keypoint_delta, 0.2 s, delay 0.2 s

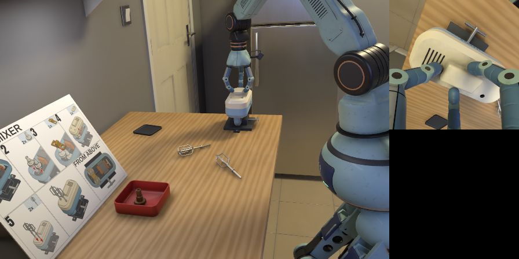R 147 403 1405, -1 100 -2, -26 -2 -96, 43, tips 0 -29 146, 26 15 146, -26 15 146. Base. Camera 550, -3 37 93, 100 7 0

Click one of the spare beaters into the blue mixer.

R499488499502500505499500497t500498500i500501501m499501500 B500500500
